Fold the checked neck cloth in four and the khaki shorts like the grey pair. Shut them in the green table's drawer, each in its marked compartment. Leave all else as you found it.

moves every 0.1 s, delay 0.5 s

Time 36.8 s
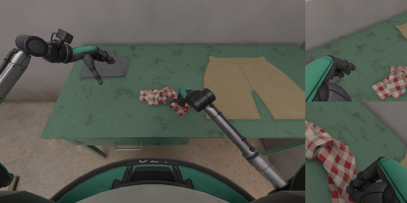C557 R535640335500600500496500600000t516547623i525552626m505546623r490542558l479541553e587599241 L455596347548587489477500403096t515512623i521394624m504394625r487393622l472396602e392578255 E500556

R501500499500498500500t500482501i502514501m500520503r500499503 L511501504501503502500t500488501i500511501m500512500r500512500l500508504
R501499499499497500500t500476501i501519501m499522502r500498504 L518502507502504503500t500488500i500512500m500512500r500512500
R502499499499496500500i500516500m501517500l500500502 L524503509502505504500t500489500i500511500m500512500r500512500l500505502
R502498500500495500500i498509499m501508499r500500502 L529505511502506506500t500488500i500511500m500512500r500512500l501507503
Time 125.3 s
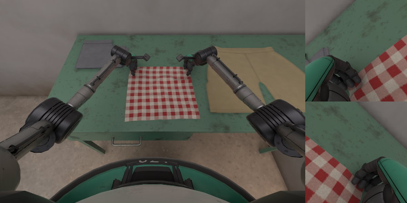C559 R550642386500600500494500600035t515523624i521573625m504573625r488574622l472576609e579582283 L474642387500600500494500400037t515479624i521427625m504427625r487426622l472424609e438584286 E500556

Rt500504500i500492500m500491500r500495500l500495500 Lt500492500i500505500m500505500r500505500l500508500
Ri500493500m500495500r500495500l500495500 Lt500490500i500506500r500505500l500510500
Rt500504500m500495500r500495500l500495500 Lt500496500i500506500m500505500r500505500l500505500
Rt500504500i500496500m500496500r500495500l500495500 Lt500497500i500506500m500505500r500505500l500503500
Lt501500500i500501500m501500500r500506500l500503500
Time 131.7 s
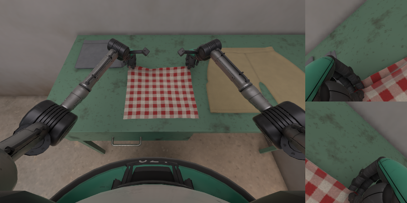C559 R550633384500600500494500600000t515542623i521554625m504553624r488549622l472551609e583582281 L474633385500600500494500400000t516457623i522443625m504446624r487449622l473447609e434585284 E500556

R500481482499501500500 L500482481499500500500
R500482479e516498490 L499482479
R500483478 L500483478499499500500
R500485476 L499485476
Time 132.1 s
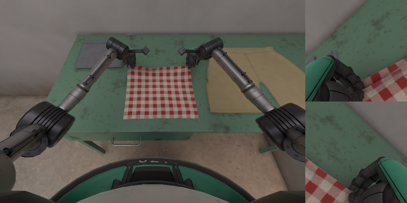C559 R550630382500600501494499600000t515542623i521554625m504553624r488549622l472551609e584582279 L474630383500600501494501400000t516457623i522443625m504446624r487449622l473447609e433585283 E500556

R500485475500501500500 L500486474
R500488473 L499488473
R500490473499501500500 L500490473500499500500
R500495474499501501500 L500494473
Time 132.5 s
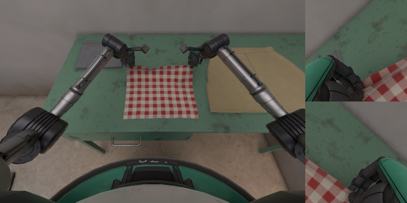C559 R550622375500600500495500600000t515542623i521554625m504553624r488549622l472551609e590582276 L474622375500600500495500400000t516457623i522443625m504446624r487449622l473447609e428587280 E500556

R500500474 L500499473
R500505473499501500500 L499505473
R500508473 L500509473499499500500
R500513474500501500500 L500513473
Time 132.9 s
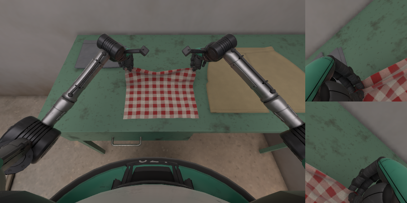C559 R550617364501600501496499600000t515542623i521554625m504553624r488549622l472551609e596582269 L473617364500600500496500400000t516457623i522443625m504446624r487449622l473447609e423589274 E500556

R500515474500501500500 L500515474
R500516476 L499516475
R500516477 L499516477500499500500
R500517478499501500500 L500517479e491502483
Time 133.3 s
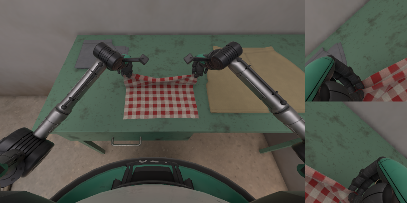C559 R550617353500600500498500600000t515542623i521554625m504553624r488549622l472551609e601583262 L473617353500600500497500400000t516457623i522443625m504446624r487449622l473447609e419592267 E500556

R500517480 L500518480
R500517483 L500517483
R500515487 L500514486
R500512490 L500511490499499500500
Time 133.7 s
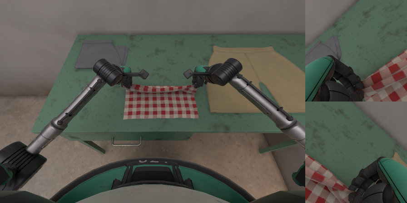C559 R550623343500600500499500600000t515542623i521554625m504553624r488549622l472551609e605583254 L473623343500600500498500400000t516457623i522443625m504446624r487449622l473447609e416594259 E500556

R500508494 L500508493
R500505497500501500500 L500505497
R500501499
hold
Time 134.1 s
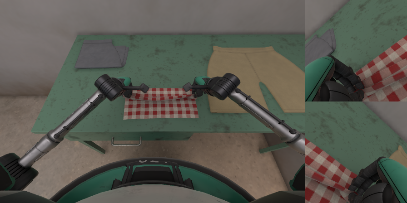C559 R550630335500600500500500600000t515542623i521554625m504553624r488549622l472551609e607583247 L473630335500600500498500400000t516457623i522443625m504446624r487449622l473447609e412595251 E500556

hold
R500500500
R500501499 L500500499
R500503497 L500502497
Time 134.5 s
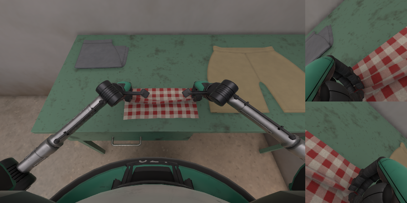C559 R550633333500600500500500600000t515542623i521554625m504553624r488549622l472551609e607584244 L473633333500600500499500400000t516457623i522443625m504446624r487449622l473447609e412596249 E500556

R500505495 L500505495
R500507494 L500507493
R500507493 L499508493
R500507493 L499507493
R500505494e503497497 L500505495
R500503497 L500503497
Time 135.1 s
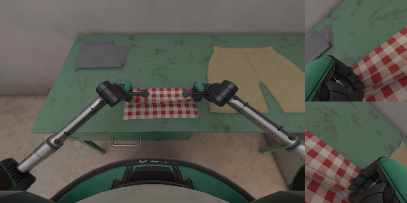C559 R550634332500600500501500600000t515542623i521554625m504553624r488549622l472551609e607584244 L473633332500600499499499400000t516457623i522443625m504446624r487449622l473447609e412596248 E500556

hold
hold
hold
hold
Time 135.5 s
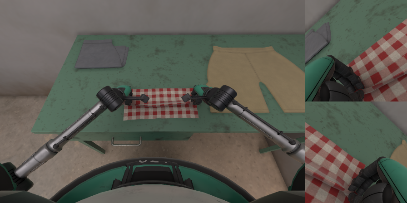C559 R550637330500600500500500600000t515542623i521554625m504553624r488549622l472551609e608584242 L473637329500600499499499400000t516457623i522443625m504446624r487449622l473447609e411596246 E500556

hold
Rt501505498i499497499m500502500r499506501l498505501 Lt500495498i499504499m500497501r500494501l499495501
Rt500485502i500515502m500513502r499521502l497519503 Lt499515502i499487501m500482502r499478502l497483503
Rt500467502i500528501m500532501r499531501l499534501 Lt499534502i499474501m500471502r499468501l498470501
Rt500464502i500532500m500528501r500529499l502527499 Lt499537501i500470500m500470500r501469499l501475499
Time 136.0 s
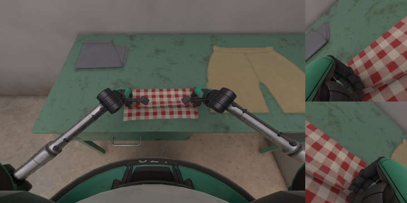C559 R550638329500600499501501600000t515542623i521554625m504553624r488549622l472551609e608583242 L473638329500600499499499400000t516457623i522443625m504446624r487449622l473447609e411596245 E500556

Rr501518498l502516497 Li500480499l502483497
Rm500510499r501511498l502508498 Lr501492498l503492498
Lt500504500
Ri500501500l500507498 Ll501498500
Ll500497499
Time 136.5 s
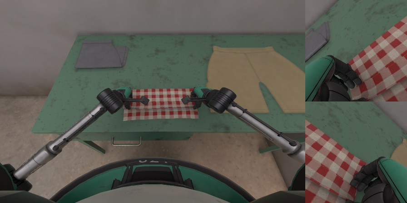C559 R550638329500600499500501600039t515520625i521575627m504575626r486574624l470579612e608583242 L473638329500600499499499400039t516478625i521425627m504423626r486423624l470423612e411596245 E500556

hold
hold
hold
hold
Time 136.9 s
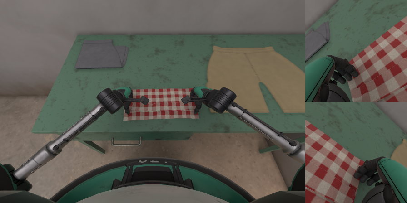C559 R550638329500600499500501600070t515504625i521589625m504589625r487589621l473588610e608583242 L473638329500600499499499400070t515496624i521411626m504410625r488410621l473411609e411596245 E500556

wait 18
R499499501t500503500i500496500m500496500r500496500l500496501 L501499501t500496500i500503500m500504500r500504500l499502500
R498498502t500508500i500491500m500490500r500490500l500491501 L502497502t500490500i500509500m500510500r500510500l499508500
R497496503t500511500i500488500m500488500r500488500l500488500 L503496503t500488500i500511500m500512500r500512500l499509500
R496495505t500510500i500488500m500488500r500488500l500489500 L503495504500499500500t500489500i500512500m500512500r500512500
R495494506t500510500i500488500m500488500r500488500l500490500 L504495505t500490500i500512500m500512500r500512500l500507499
R495495507499499500500t500510500i500488500m500488500r500488500l500488500 L505494506t500490500i500512500m500512500r500512500l500510499
R495496507t500510500i500489500m500489500r500489500l500489500 L505495506499500500500t500490500i500511500m500511500r500511500l500511500
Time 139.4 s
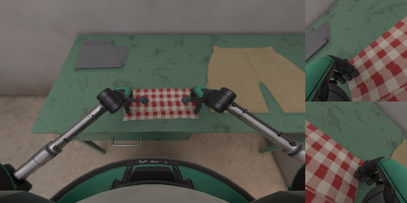C559 R550637329500600500501500600069t515504625i521588625m504589625r487589621l472590609e608583242 L473638329500600499499499400069t515495624i521412626m504411625r488411621l473412610e411596245 E500556

R495496508t500511500i500494500m500495500r500495500l500495500 L505496506t500490500i500506500m500505500r500505500l500505500
R495497508t500505500i500496500m500496500r500497500l500497500 L505497507499499500500t500496500i500504500m500504500r500503500l500505500
R494498508500499500500t500505500 L505499507t500496500
R494499508t500504498i500497499 L505500507t500497499i500504499
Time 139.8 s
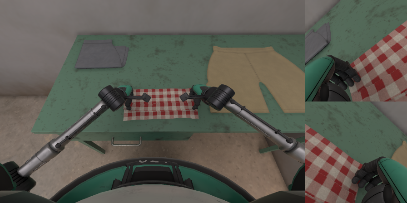C559 R548636331500600500501500600041t515517625i521573625m504573625r487573621l472575610e607584244 L474636331500600499500499400040t515481624i521427626m504427625r488427622l472423610e413596247 E500556

R494500509t500503500i500499500 L506500508t500498500i500501500
R493501510 L506501509
R493502510i500501500 L505501509
R495502509 L505502508i500499500
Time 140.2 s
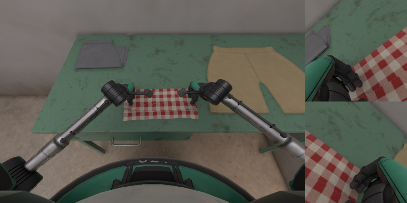C559 R546634334500600498500502600019t515529625i521563626m504563625r487564622l472565610e604586247 L476634333500600498501498400019t515470625i521437626m504437625r488436622l472433609e415597250 E500556

R496503508 L505503506
R497504505 L503504504
R498504503 L502504502
R499506501 L501506501
